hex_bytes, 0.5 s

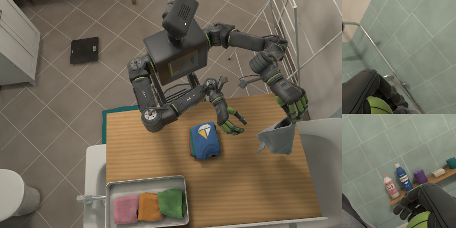R 181 1082 373, 82 29 -49, -41 -28 -87, 27, tips 15 27 124, 21 69 125, 4 68 125, -13 68 122, -27 70 109. L 322 884 326, 37 66 -65, -33 75 58, 0, tips 15 -39 124, 21 -52 126, 3 -48 125, -12 -47 121, -28 -49 109. Base. Camera 2248, -10 92 38, 99 11 0

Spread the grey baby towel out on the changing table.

86A7E6A2B800800800C2A8058007FB7FF7E38008017E97FE8008008007FF7F48007FA7FF805800800800FFF800800800800800800800800800800800800800800800800800800
